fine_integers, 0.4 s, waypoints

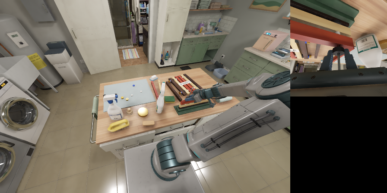R 398 -312 153, 51 31 -80, -52 85 0, 28. Base. Head -14 48. Camera 0 131 725, 65 -16 -74, -24 -97 0
39832,-31249,15302,-6757,24204,2302,2762,0,0,0,-2452,8382

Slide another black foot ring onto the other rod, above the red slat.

39868,-31261,14252,-6754,24223,2264,1811,-3,-2,-1,-2455,8381
